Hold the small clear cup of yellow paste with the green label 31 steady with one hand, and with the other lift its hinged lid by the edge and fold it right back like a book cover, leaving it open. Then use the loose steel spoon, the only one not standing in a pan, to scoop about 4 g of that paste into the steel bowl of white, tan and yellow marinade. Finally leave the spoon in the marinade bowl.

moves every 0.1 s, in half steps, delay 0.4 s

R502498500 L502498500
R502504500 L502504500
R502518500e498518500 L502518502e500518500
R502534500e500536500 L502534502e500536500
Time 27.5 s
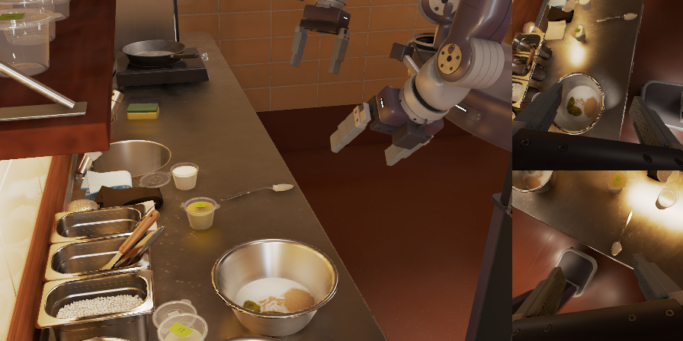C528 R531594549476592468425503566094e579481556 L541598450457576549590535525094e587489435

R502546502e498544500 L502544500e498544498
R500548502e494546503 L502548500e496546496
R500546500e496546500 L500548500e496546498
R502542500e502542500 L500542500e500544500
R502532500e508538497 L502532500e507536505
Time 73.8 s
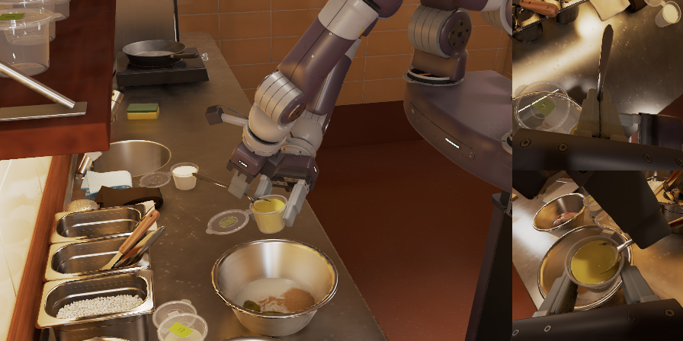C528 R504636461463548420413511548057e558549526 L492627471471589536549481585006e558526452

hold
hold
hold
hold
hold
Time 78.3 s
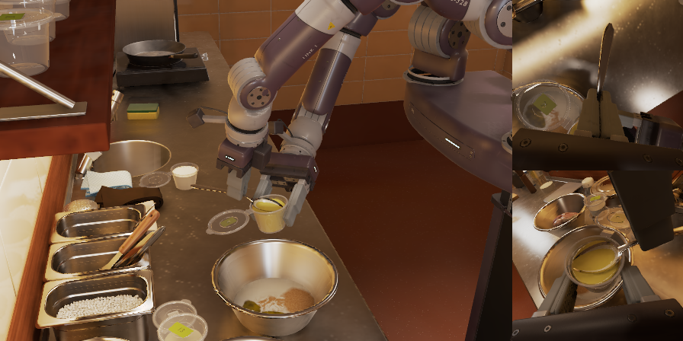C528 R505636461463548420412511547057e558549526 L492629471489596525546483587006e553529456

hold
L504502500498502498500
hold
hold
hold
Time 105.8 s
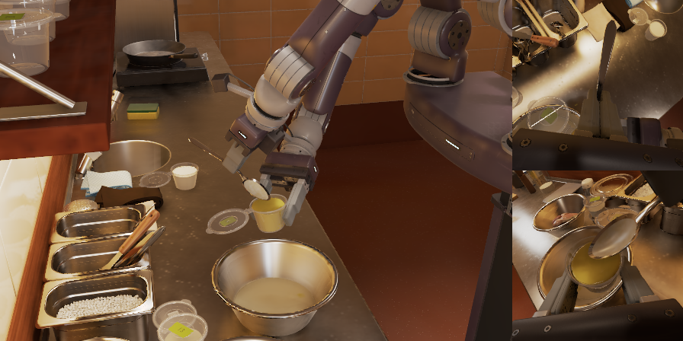C528 R504635461463547420413510547056e558549526 L489616473460584536555491583005e562518454

L508524495488498479500
L508516495493500489500
L508512497
L506508499
L504506500500500500500
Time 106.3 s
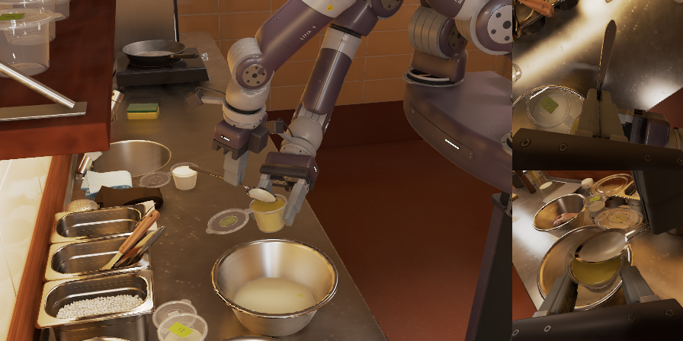C528 R504635461463547420412510547056e558549526 L490623473487597520552489585005e554525459

L504504500
L504504500
hold
hold
hold
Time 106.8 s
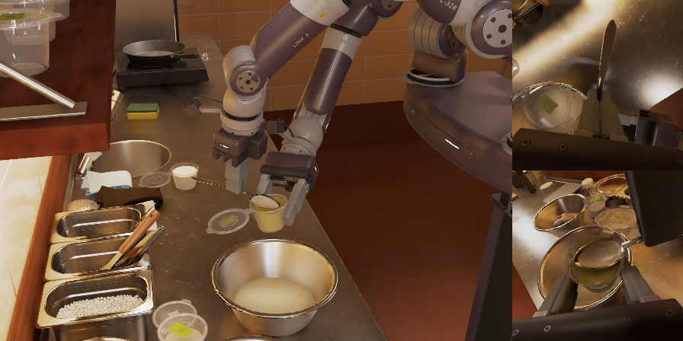C528 R504635461463547420412510547056e558549526 L491627472492598517551489585005e552528459

hold
hold
hold
hold
hold
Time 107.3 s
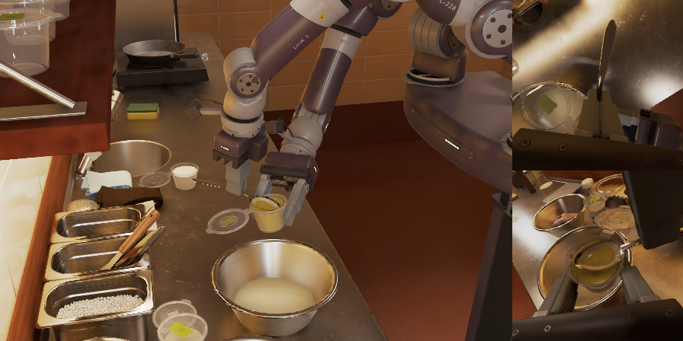C528 R504635461463547420412510547056e558549526 L492628472492598517551489585005e552529459

hold
hold
hold
hold
hold
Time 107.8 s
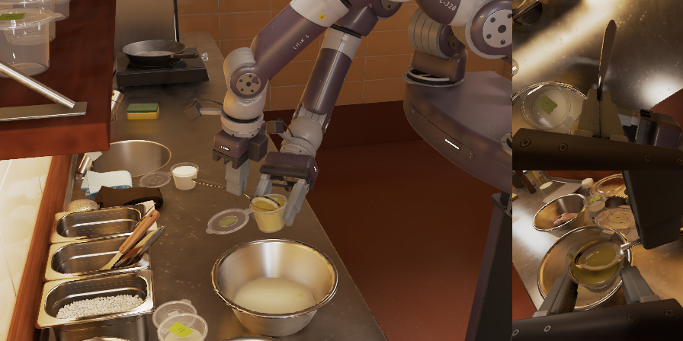C528 R504635461463547420412510547056e558549526 L491628472492598517551489585005e552529459

hold
hold
hold
hold
hold
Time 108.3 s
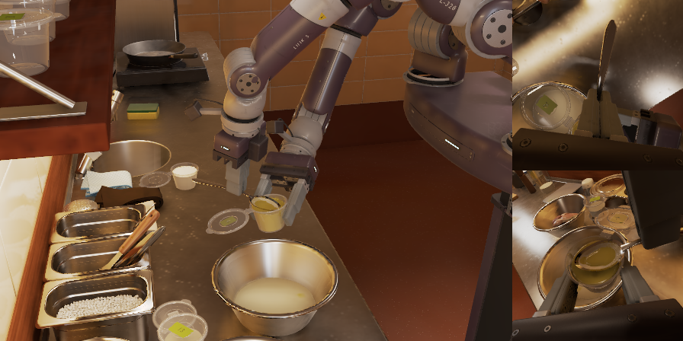C528 R504635461463547420412510547056e558549526 L491628472492598517551489585005e552529459

hold
hold
hold
hold
hold
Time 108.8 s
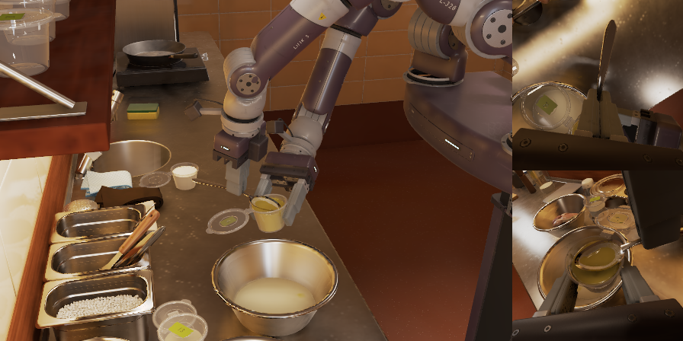C528 R504635461463547420412510547056e558549526 L491628472492598517551489585005e552529459

hold
hold
hold
hold
hold
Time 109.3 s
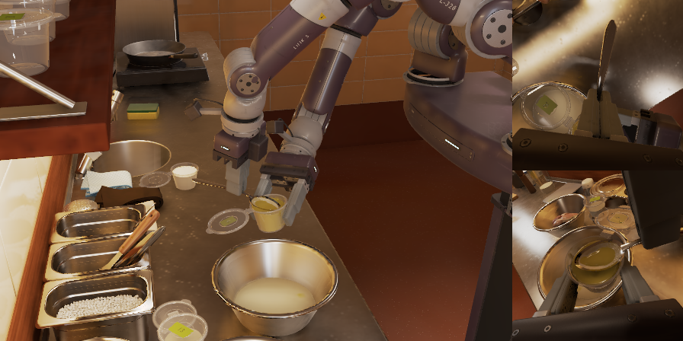C528 R504635461463547420412510547056e558549526 L491628472492598517551489585005e552529459

hold
hold
hold
hold
hold
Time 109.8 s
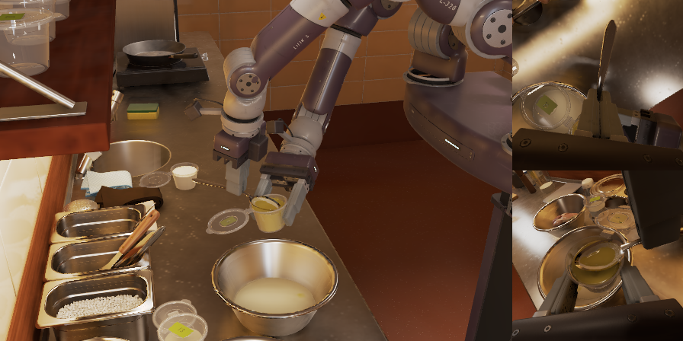C528 R504635461463547420412510547056e558549526 L491628472492598517551489585005e552529459

hold
hold
hold
hold
hold
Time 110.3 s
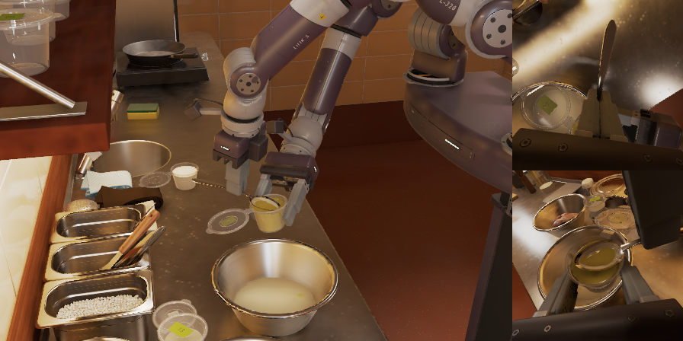C528 R504635461463547420412510547056e558549526 L491628472492598517551489585005e552529459

hold
hold
hold
hold
L502496502505500506500
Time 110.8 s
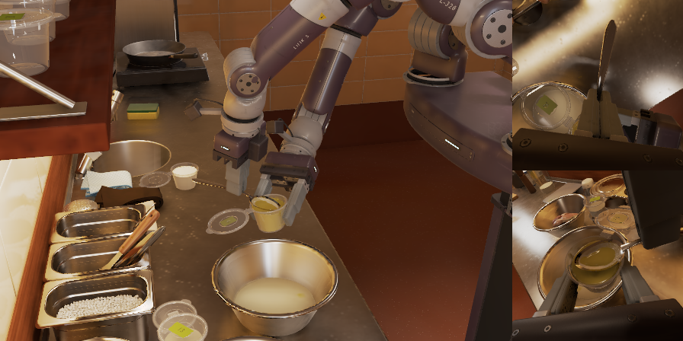C528 R504635461463547420412510547056e558549526 L491628472492598517551489585005e552529459

L504496502507500513500
L508494499510500519500
L510492499512500521500
L508492499512500521500
L506494497507500515500
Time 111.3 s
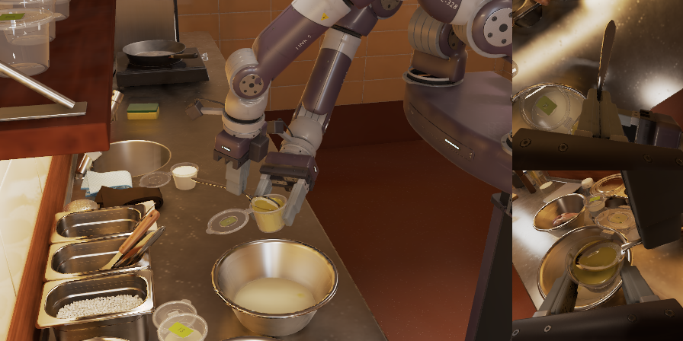C528 R504636461463547420412511547056e558549526 L491627472489598519551489585005e552528459

L504496498503500508500
hold
hold
L502496502500500498500
L499490506490500483500
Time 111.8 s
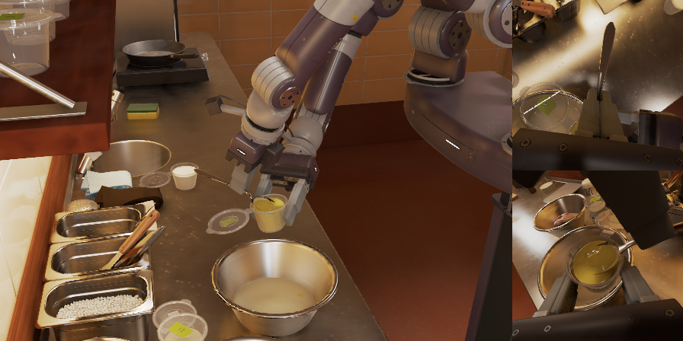C528 R504635461463547420412510547056e558549526 L493626471473592528553490584005e557522456

L495482508477500466500
L505478486473498462500
L539482418480498474500
L565488376488498483500
L558498401495500488500
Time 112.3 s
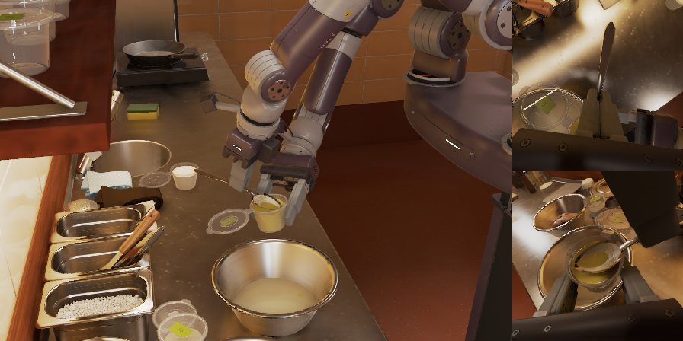C528 R505635461462547420412510547056e558549526 L492625472482595523553489584005e556523457

L533504447495500490500
L512504481
hold
L500498504
hold
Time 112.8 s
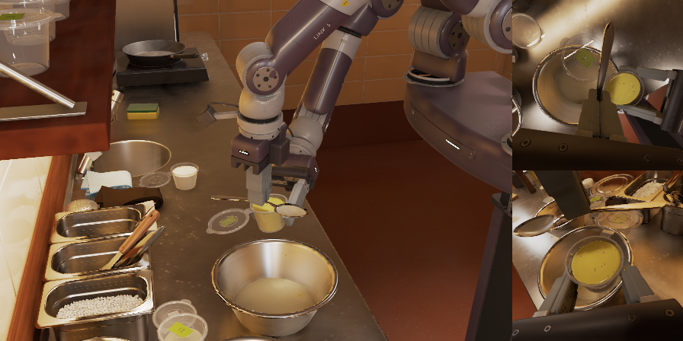C528 R505635461462547420412510547056e558549526 L502622451500599511550491586005e557522451

hold
hold
L504498500
L504498500
hold
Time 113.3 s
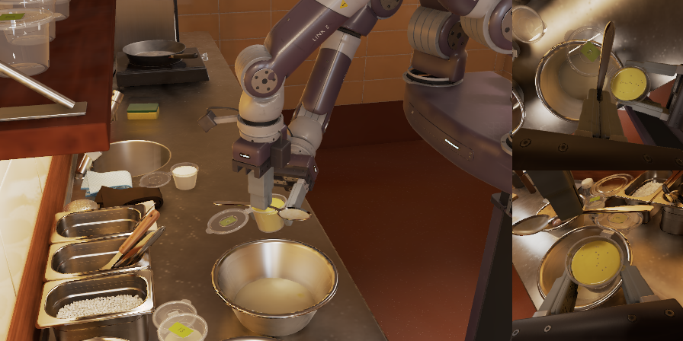C528 R504635461463547420412510547056e558549526 L502623450502600509549491586005e557522450

hold
hold
hold
hold
hold
